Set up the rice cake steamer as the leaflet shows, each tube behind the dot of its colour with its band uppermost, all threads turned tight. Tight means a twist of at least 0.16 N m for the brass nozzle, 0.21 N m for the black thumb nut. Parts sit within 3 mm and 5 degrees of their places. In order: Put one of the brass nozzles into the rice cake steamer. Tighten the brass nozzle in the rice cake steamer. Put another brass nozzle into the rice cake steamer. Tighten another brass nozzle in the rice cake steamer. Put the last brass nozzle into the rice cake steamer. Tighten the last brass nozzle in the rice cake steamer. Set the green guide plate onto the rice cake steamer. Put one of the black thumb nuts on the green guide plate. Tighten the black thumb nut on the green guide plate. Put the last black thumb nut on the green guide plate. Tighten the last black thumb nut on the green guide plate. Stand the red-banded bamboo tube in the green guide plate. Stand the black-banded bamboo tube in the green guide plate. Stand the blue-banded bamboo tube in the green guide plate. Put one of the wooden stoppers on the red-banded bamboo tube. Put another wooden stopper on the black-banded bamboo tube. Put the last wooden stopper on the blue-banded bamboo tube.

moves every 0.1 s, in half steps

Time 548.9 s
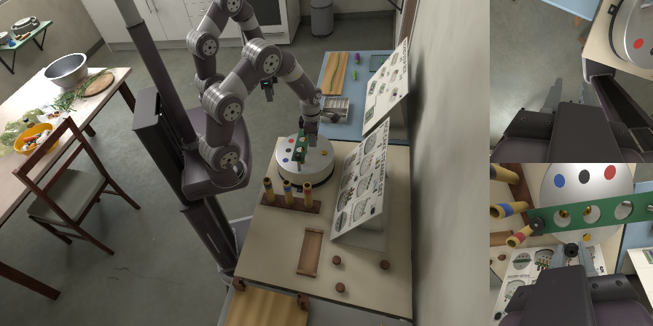C547 R528722471501600499519501598026e493610445 L492722547500600500481500402036e469600532

R496476628502418501500
R497476626502420501500
R497476618502426501500
R497478603502434501500
R499484575502448499500
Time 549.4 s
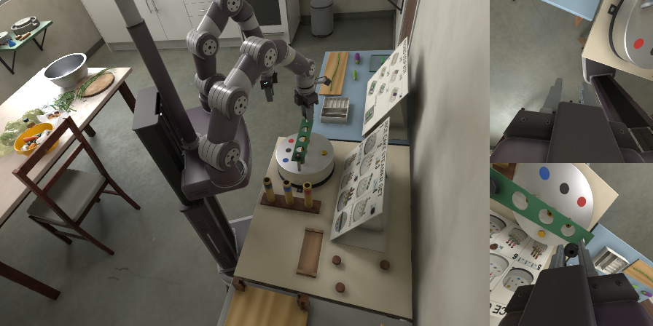C547 R527716502500600499453501588026e491615461 L492722548500600500481500402036e469600532

R501494552502464499500
R500508527502480499500
R499520511
R498526501
R498522499
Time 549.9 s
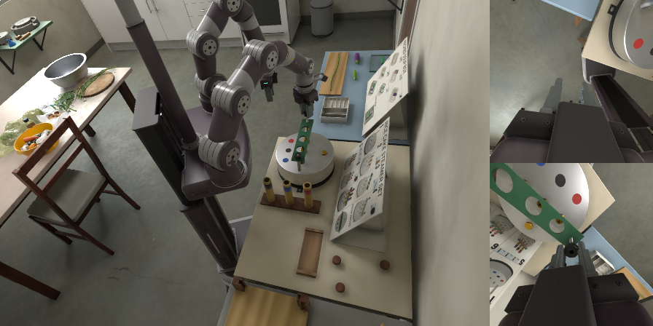C547 R527721507500600499442501581026e492620466 L492722547500600500481500402036e469600532

R498516499
R498508499
R499502498
hold
hold
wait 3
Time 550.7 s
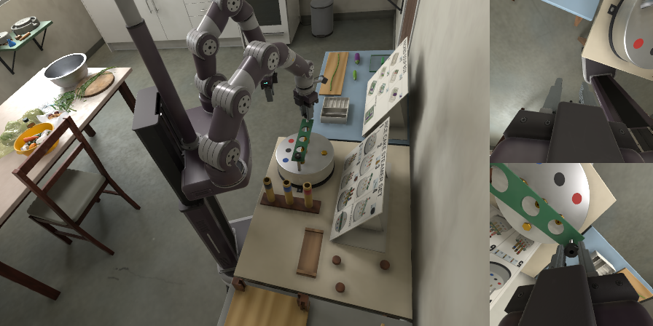C547 R527722507501600500442501581026e492622466 L492722547500600500481500402036e469600532

R498498494
hold
hold
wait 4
R498500499
R498504499
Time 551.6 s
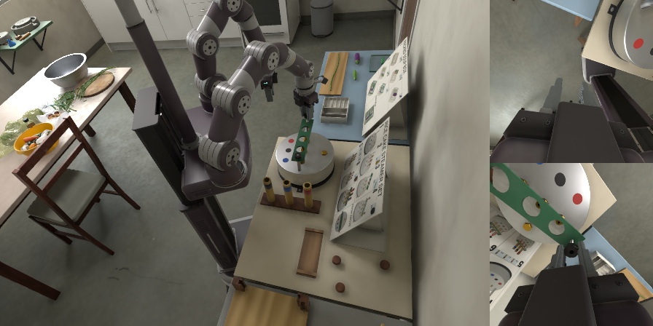C547 R527723507501600500442501581026e492622466 L492722547500600500481500402036e469600532

R498508499
R497510497
R497510497
R497510497
R498510499
